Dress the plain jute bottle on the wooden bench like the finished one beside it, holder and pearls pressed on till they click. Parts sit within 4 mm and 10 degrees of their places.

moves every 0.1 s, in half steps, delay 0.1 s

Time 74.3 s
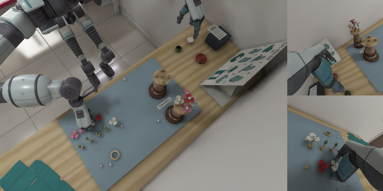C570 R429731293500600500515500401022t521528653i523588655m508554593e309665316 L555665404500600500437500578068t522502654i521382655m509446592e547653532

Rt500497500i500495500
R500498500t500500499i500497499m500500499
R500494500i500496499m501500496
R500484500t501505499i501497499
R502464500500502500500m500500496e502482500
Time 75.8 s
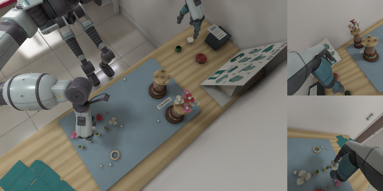C570 R440705278500600501485500401019t521529653i523584655m509554586e328653312 L555665404500600500437500578068t522502654i521382655m509446592e547653532

hold
R500502502
hold
hold
R500500500500502500500
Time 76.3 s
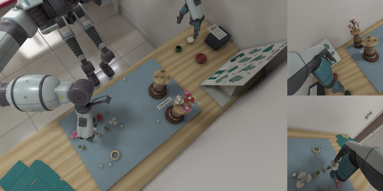C570 R440707278500600500483500401019t521529653i523584655m509554586e329654311 L554665404500600500437500578068t522502654i521382655m509446592e547653532

R500502500
R506508503
R512518503
R514522504
R512520501e512502497
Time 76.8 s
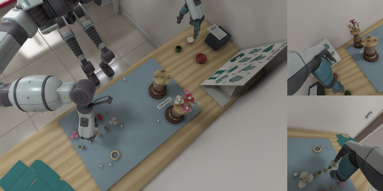C570 R441710278500600500482500402019t521529653i523584655m509554586e331655311 L554665404500600500437500578068t522502654i521382655m509446592e547653532

R506514499e502496500
R500510496e498500500
R494512495
R494508495
R494512495
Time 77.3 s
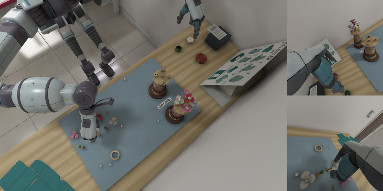C570 R442713278500600500482500402019t521529653i523584655m509554586e332656311 L554665404500600500437500578068t522502654i521382655m509446592e547653532

R494512495
R496512498
R498512500
R502514502
R502514502
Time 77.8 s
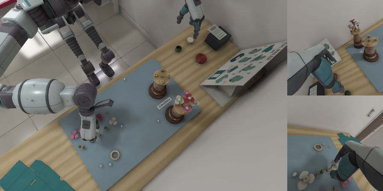C570 R441716277500600500482500402019t521529653i523584655m509554586e331657311 L554665404500600500437500578068t522502654i521382655m509446592e547653532

hold
hold
hold
Rt500503500
Rt500501500i500499500
Rt500499500i500501500
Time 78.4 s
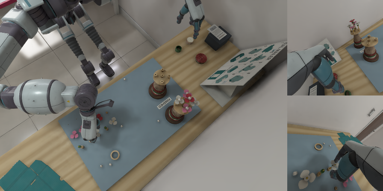C570 R441717277500600500482500402019t521529653i523584655m509554586e331658311 L554665404500600500437500578068t522502654i521382655m509446592e547653532

hold
Rt500499500i500501500
Rt500499500i500501500
Rt500497500i499503500
R500496500t500493500i499508500m500500502
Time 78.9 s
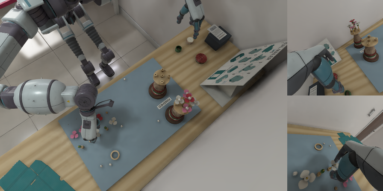C570 R441717277500600500482500402022t521528653i523586655m509554586e331658311 L554665404500600500437500578068t522502654i521382655m509446592e547653532

R500476500500498500500t500490500i499511499m500500503
R500448500500496500500e493476505 Le500500502
R496418500500490500500t500496500m500500505e485462508
R486404500500486500500t500499500
R454420499500484500500t500501500
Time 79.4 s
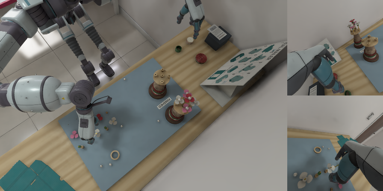C570 R441705277500600500487500401037t521518653i521597654m509554591e330654311 L555665404500600500437500578068t522502654i521382655m509446592e547653532

R420452499500482500500
R398494497502482500500
R396526497502482500500e381530537
R412562496502482500500e395538537
R432584499500482500500e412542535
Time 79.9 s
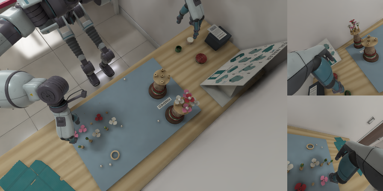C570 R420700277500600500502500400036t521519653i521597654m509554592e308655318 L554665404500600500438500578068t522502654i521382655m509446592e547653532

R448600500502484500500
R456600499502484500500
R470586499500490498500
R486564500500494498500
R496534502
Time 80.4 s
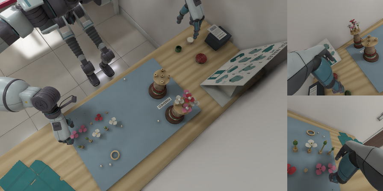C570 R408723277500600500515500401036t521519653i521597654m509554592e291666325 L554665404500600500437500578068t522502654i521382655m509446592e547653532

R500512500500500500500
hold
hold
hold
R498516498t500503500i500497500
R498530498t500507500i500494500
